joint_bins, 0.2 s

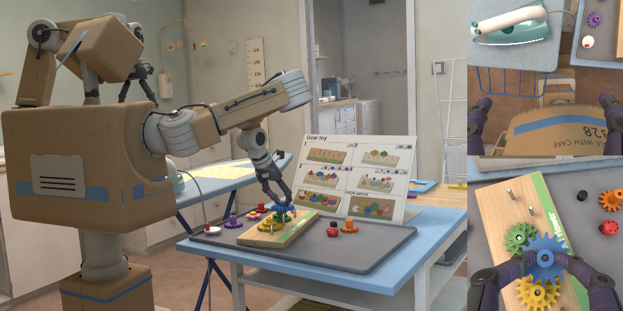R joints 117 46 -120 125 -73 -21 -86, 428 -339 108, 44 -14 -89, -31 -95 0, 17, tips 0 -17 146, 0 16 146. L joints 170 -2 -119 87 -63 79 -91, 276 69 413, 0 0 -100, 0 -100 0, 126, tips 0 75 146, 0 -74 147. Torso joints 439. Base. Camera -915 -992 489, 85 51 -15, 51 -86 -7

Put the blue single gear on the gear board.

125 128 127 127 130 125 127 4 128 128 128 128 128 128 128 128 128 128 128 128 128 255 128 128 128 128 128 128 128 128 128 128
